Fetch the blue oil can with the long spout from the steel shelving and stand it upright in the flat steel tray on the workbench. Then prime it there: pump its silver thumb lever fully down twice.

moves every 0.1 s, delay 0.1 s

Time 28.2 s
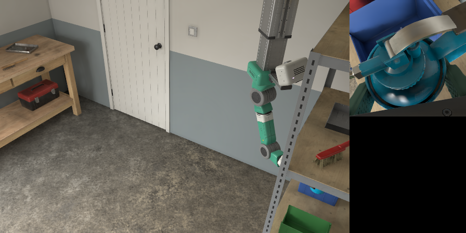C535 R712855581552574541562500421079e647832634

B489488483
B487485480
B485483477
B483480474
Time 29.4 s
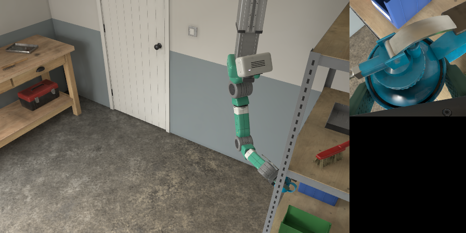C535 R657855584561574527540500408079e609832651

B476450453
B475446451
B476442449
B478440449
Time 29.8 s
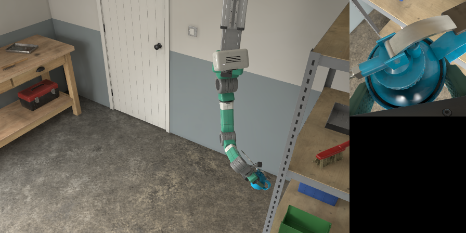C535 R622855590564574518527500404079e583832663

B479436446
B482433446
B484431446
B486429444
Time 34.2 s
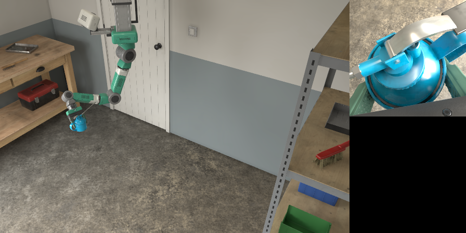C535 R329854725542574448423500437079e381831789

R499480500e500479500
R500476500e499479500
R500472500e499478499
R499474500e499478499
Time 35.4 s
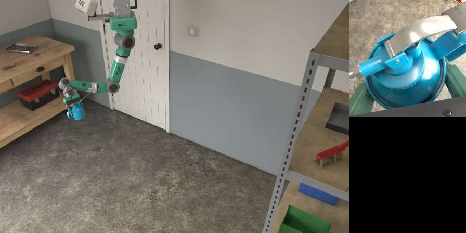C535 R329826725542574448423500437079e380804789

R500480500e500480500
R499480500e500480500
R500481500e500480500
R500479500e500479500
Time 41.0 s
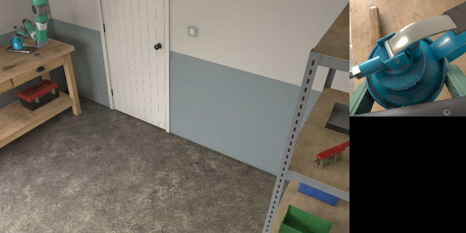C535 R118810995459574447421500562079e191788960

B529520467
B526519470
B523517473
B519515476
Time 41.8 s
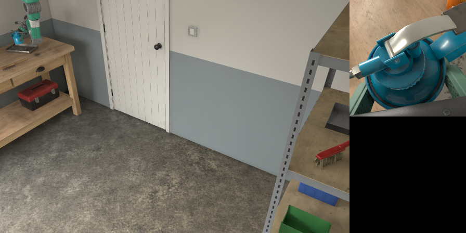C535 R109810999451574454432500573079e177788975

B506505492
B503504495
hold
hold
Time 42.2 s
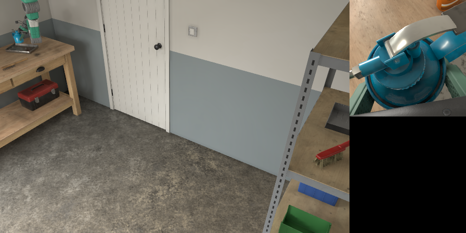C535 R108810999450574456434500575079e174788977

hold
hold
hold
R493507511500501500500
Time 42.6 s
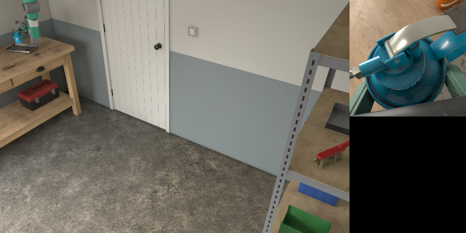C535 R108810999450574456434500575079e174788977

R486515523
R480520533500502500500
R477524538500503500500
R476526541501503501500
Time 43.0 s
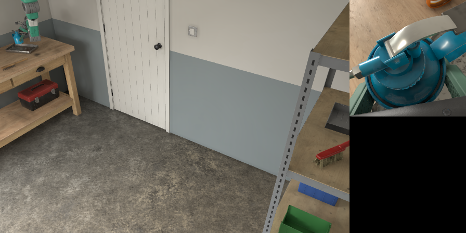C535 R101818999449574456435501576079e168782987

R477527540501503501500
R485530527
R492532515
R498527505
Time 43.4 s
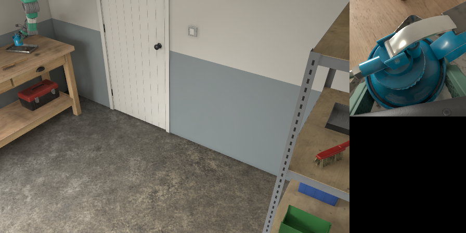C535 R093829999447573457437501578079e163773998

R499519503501501500500
R501514502
R501511500
R500506500
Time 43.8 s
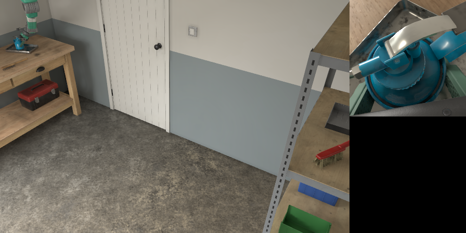C535 R093839999447574458438500578079e161769999

hold
hold
R500501500500500500525
hold
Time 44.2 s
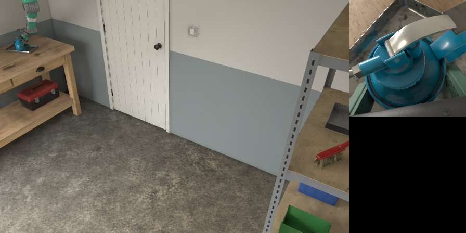C535 R093840999447574458438500578079e161769999

R500500500
hold
hold
hold
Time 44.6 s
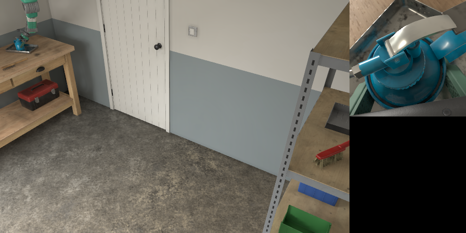C535 R093840999447574458438500578082e161769999

hold
hold
hold
hold
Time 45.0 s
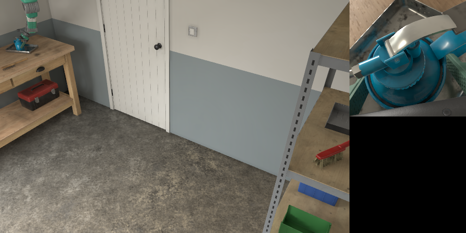C535 R093840999447574458438500578104e161769999

R501498501
R507490506
R514480512
R518471515
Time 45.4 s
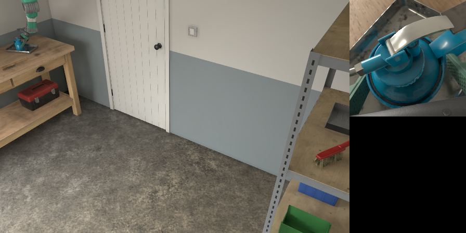C535 R095837999447574458438500579104e163770999

R516465515500500500460
R506457513500501500460
R492454510499504501460
R480465506498509503460
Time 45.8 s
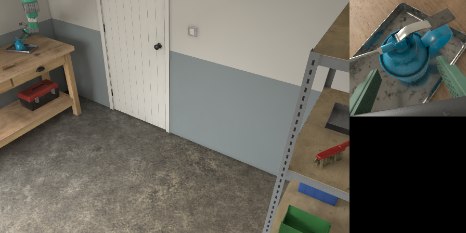C535 R100823999447574459439500579068e164770999

R475481503497514505460
R473490501496516507461
R473493502496516507500
R478495502497514505500
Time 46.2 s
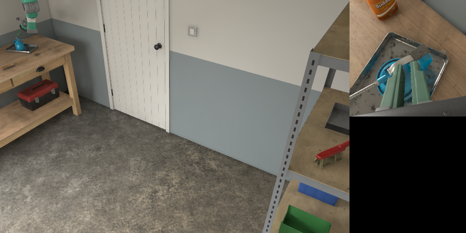C535 R089812999434568469457499590000e161772999

R485496502498510504500
R492497501499506502500
hold
hold
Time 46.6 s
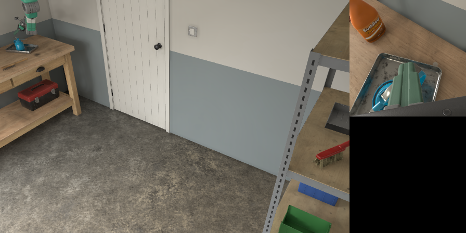C535 R083811999427564476469500595000e160773996

hold
R495509499
R492517497
R493518497
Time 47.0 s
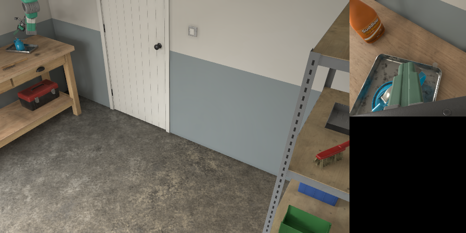C535 R082814999427564476469500595000e160773996

R497516499
R499515500
R500516500
R501516499
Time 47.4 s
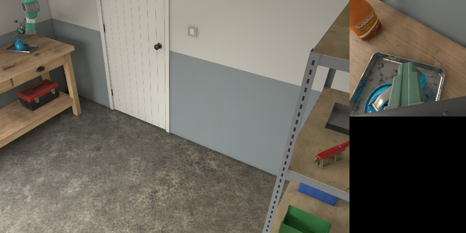C535 R080820999427564476469500595000e160773997

R501515499
hold
R503508497
hold
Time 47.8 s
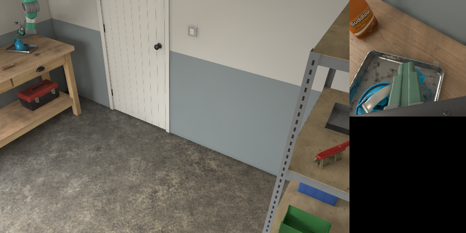C535 R080823999426563476469500595000e160772997

hold
R501504499
R499499501
R497492503
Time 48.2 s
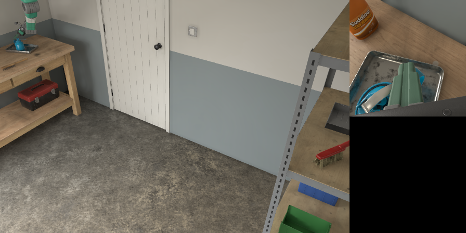C535 R080823999426563476469500595000e159772998

R496486503
R497485501
R499487500
R504492496
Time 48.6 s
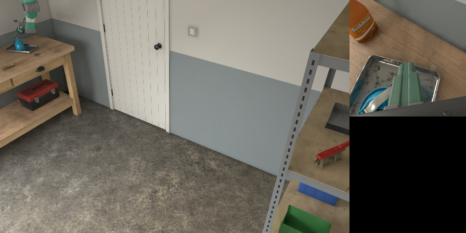C535 R078817999427564476469500595000e158770999

R508497492
R506508493
R502516498
R500519501
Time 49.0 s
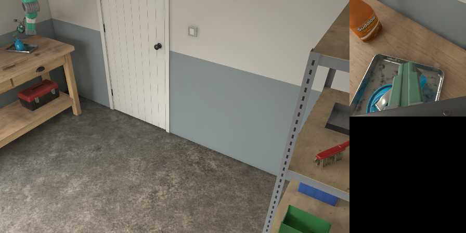C535 R080818999427564476469500595000e160773996

R501520499
R501514499
hold
hold
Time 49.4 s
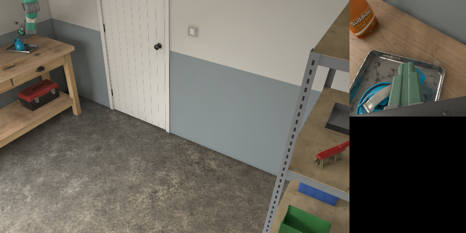C535 R080823999427564476469500595000e160772997

hold
hold
R500503499
R498499502
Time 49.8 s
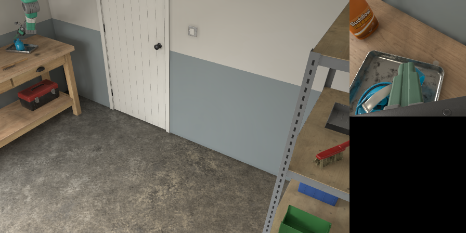C535 R080823999426563476469500595000e159772998

R497491503
R497486502
R497486501
R498486501500500500540
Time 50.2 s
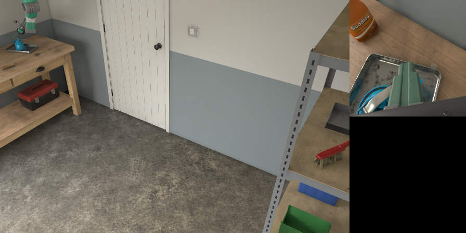C535 R079819999427564476469500595000e158771999

R500479502501500500540
R504472503500499500540
R517468507500499500540
R531468511500500500540
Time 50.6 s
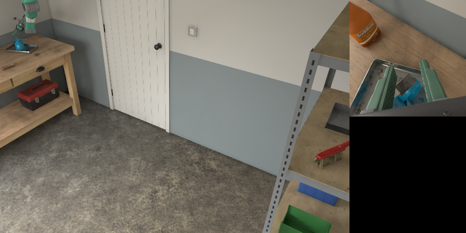C535 R079810999427564476469500595041e158771999

R539469512500500500540
R538470513500500500528
R532476510
R523483506499499500500
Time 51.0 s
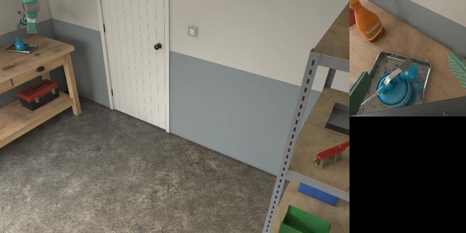C535 R094796999427565477469499595109e163772999

R513491503
R504497502
hold
hold
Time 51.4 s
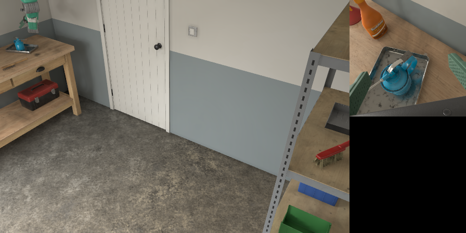C535 R100792999427564476469500595109e164771999

hold
hold
hold
hold
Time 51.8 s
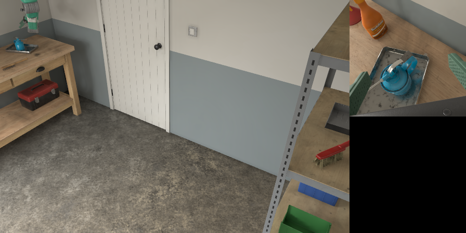C535 R100792999427564476469500595109e164771999

hold
hold
hold
hold
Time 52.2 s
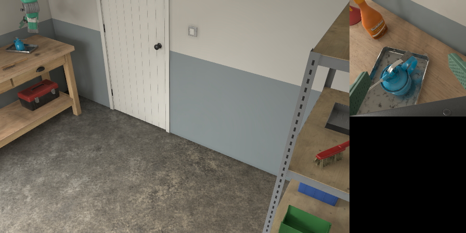C535 R100792999427564476469500595109e164771999

hold
hold
hold
hold
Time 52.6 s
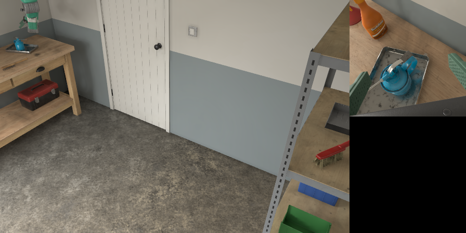C535 R100792999427564476469500595109e164771999

hold
hold
hold
hold
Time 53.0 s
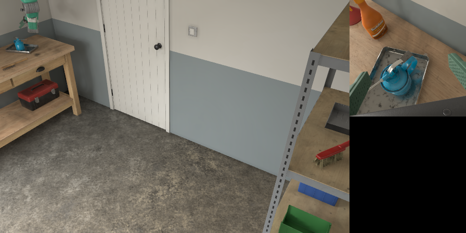C535 R100792999427564476469500595109e164771999

done
